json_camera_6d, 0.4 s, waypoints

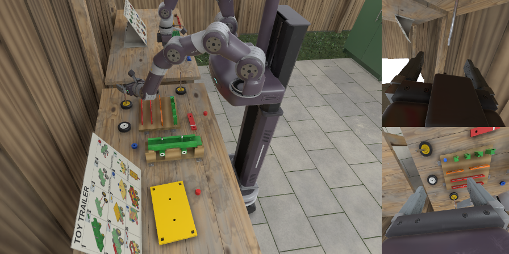R -124 -376 1303, -3 72 69, 15 69 -71, 94. L -333 -228 1314, -61 -32 73, -78 41 -47, 94. Base. Camera 1693, 3 -72 -69
{"right": {"position": [-0.124, -0.376, 1.303], "rotation": [0.989, -0.081, 0.127, 0.148, 0.685, -0.713], "gripper": 0.094}, "left": {"position": [-0.333, -0.228, 1.314], "rotation": [0.148, 0.853, 0.501, -0.780, 0.412, -0.470], "gripper": 0.094}, "base": [0.000, 0.000, 0.000]}

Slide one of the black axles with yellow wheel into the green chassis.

{"right": {"position": [-0.128, -0.376, 1.306], "rotation": [0.989, -0.082, 0.125, 0.148, 0.684, -0.714], "gripper": 0.094}, "left": {"position": [-0.337, -0.228, 1.317], "rotation": [0.151, 0.853, 0.499, -0.781, 0.413, -0.469], "gripper": 0.094}, "base": [0.000, 0.000, 0.000]}
